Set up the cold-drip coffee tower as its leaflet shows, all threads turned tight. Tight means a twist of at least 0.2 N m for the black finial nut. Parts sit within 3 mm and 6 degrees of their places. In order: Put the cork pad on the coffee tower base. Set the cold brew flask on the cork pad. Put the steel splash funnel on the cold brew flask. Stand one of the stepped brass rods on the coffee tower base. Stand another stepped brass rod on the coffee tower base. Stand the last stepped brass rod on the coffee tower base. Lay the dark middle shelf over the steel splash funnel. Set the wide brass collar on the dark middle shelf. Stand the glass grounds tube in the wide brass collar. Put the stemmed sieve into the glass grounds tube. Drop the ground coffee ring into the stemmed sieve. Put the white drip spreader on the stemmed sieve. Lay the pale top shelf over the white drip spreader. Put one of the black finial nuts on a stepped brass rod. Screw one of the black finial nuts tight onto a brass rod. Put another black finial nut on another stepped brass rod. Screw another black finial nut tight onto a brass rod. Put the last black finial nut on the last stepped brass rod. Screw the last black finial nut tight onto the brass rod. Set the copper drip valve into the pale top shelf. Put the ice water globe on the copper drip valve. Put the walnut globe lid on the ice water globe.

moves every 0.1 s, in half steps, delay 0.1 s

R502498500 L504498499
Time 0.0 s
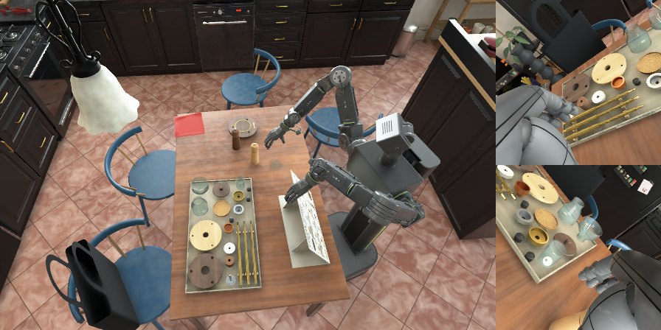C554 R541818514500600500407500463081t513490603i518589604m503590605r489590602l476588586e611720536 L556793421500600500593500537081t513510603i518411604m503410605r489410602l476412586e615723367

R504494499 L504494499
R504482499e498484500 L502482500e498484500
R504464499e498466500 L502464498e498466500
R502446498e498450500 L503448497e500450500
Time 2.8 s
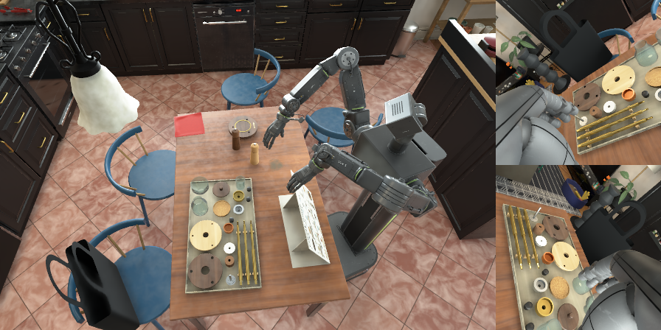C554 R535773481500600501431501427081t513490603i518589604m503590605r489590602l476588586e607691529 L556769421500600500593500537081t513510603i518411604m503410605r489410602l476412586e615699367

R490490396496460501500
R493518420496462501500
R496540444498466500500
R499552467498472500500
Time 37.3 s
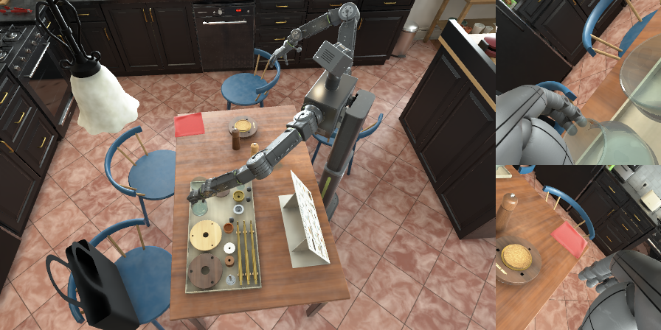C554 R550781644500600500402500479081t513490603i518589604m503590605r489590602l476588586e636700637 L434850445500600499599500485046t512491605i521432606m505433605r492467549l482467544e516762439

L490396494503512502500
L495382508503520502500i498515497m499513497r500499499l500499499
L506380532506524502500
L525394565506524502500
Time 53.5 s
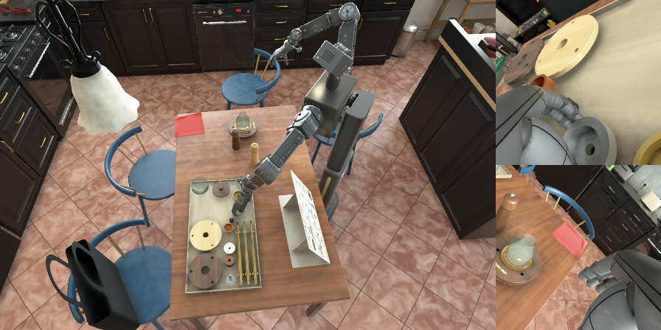C554 R551781644500600500402500479081t513490603i518589604m503590605r489590602l476588586e636701637 L489872442500600500561500579052t513493605i520429605m505429605r492467550l482467545e523762432

L502450501500504500500r500499499l500499499
L502422501500514500500
L501402506500526500500
L499390516502536501500
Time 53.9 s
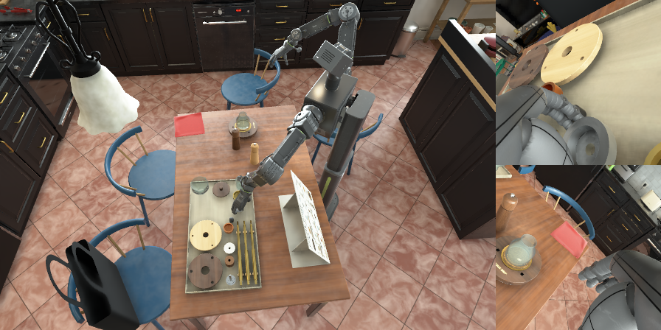C554 R550781644500600500402500479081t513490603i518589604m503590605r489590602l476588586e636701637 L488865442500600500564500577052t513493605i520429605m505429605r492466549l482466544e527757428

L496388533502544501500r500499499l500499499e572436465
L491398556500546500500e558454475
L485412576500548500500
L481432597500548500500
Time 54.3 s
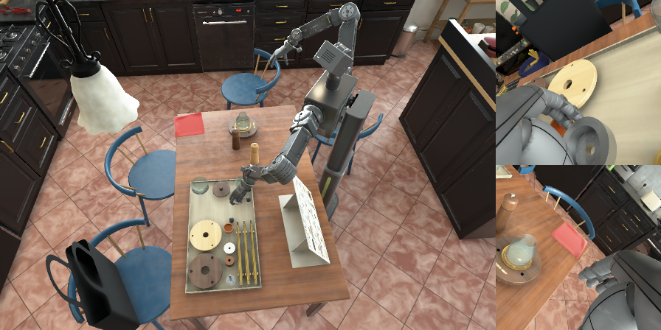C554 R551780644500600500402500479081t513490603i518589604m503590605r489590602l476588586e636700638 L488846447500600500580500560052t513493605i520429605m505429605r492465548l482465543e538746422

L479448612502546501500r499499499
L477460625502546501500
L475466629500544500500
L476468632500544500500
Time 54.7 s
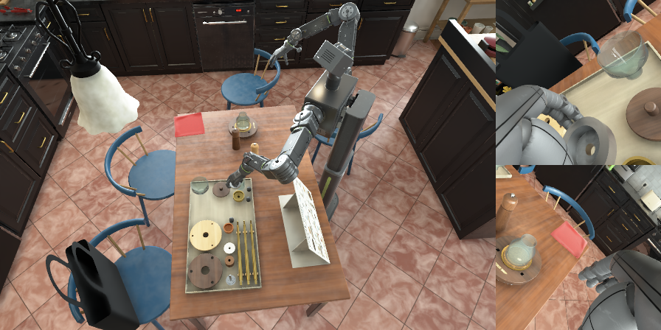C554 R551781644500600500402500479081t513490603i518589604m503590605r489590602l476588586e636700638 L484836465500600499593500536052t513493605i520429605m505429605r491464547l482465543e538746423

L477468630502544501500
L480468629502544501500
L481468630502544501500
L483466631500544500500
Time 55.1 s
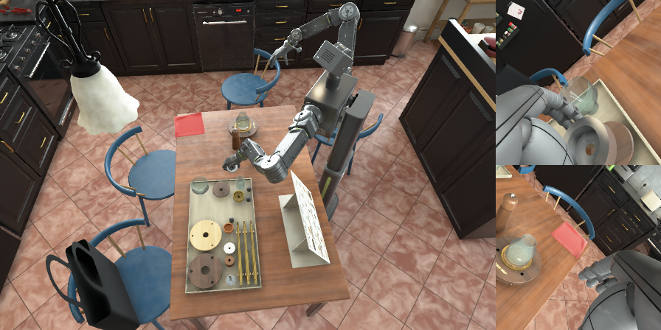C554 R551781644500600500402500479081t513490603i518589604m503590605r489590602l476588586e636700637 L480831488500600499600500510052t513493605i520429605m505429605r491464547l482465543e528752427

L488466632500544500500
L492468632502544501500
L499468632502544501500
L505468631502544501500e438526572
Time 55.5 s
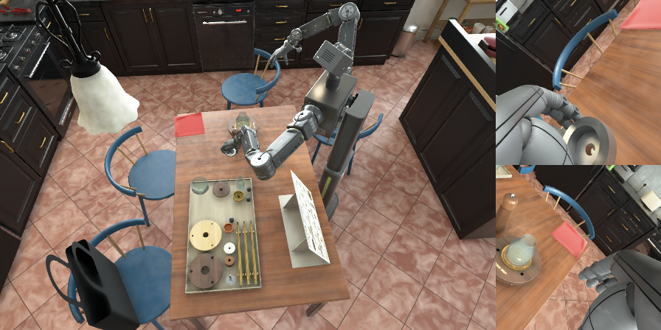C554 R551781644500600500402500479081t513490603i518589604m503590605r489590602l476588586e636700637 L477825511500600499599500483052t513493605i520429605m505429605r491464547l482465543e517759436

L509466631502544501500e439520577
L512466631500544500500e440516583
L516468631501544498500e445516586
L522468630501544498500e449512591
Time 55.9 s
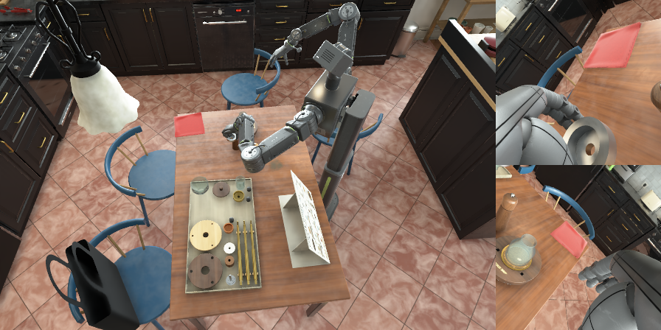C554 R551781644500600500402500479081t513490603i518589604m503590605r489590602l476588586e636700637 L478820534500600499591500458052t513493605i520429605m505429605r491464547l482465543e507763450

L526468630502542501500
L530468628502542501500
L533468627502542501500
L533468627502544501500
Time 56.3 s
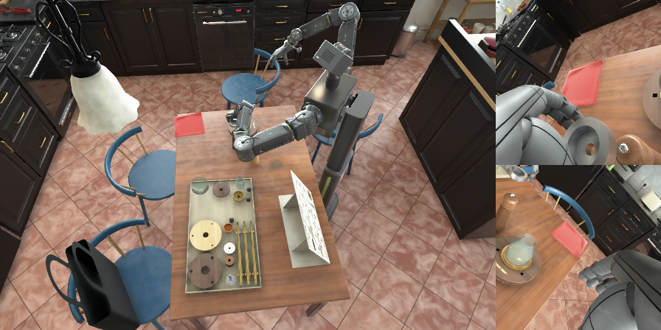C554 R551781644500600500402500479081t513490603i518589604m503590605r489590602l476588586e636700637 L483815557500600499577499436052t513493605i520429605m505429605r491464547l482465543e499765466

L533468627502544501500e476492605
L532474625503544499500
L531484619503544499500
L528506605503546499500
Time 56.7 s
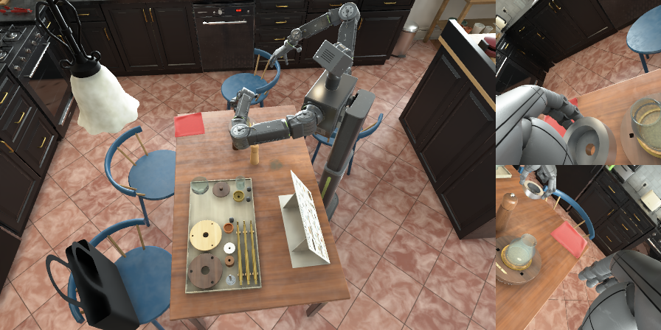C554 R551781644500600500402500479081t513490603i518589604m503590605r489590602l476588586e636700637 L488810580500600499557499418052t513493605i520429605m505429605r491464547l482465543e494765485

L523528588502546501500
L517558563502546501500
L511580542502544501500
L508592521503538499500
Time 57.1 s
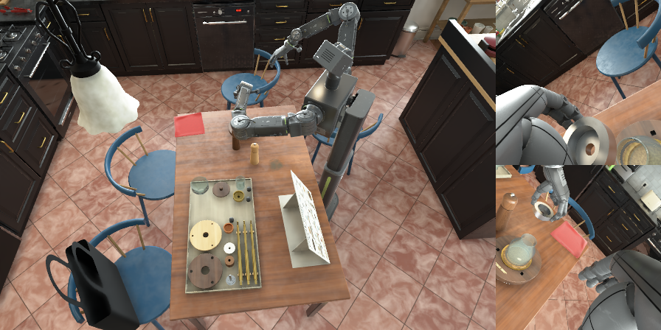C554 R551781644500600500402500479081t513490603i518589604m503590605r489590602l476588586e636700637 L493813597500600499532499405052t513493605i520429605m505429605r491464547l482465543e495767499

L503590507503532499500e510534514
L501576498502520501500e509530508
L500558496502510501500
L500536496500504500500
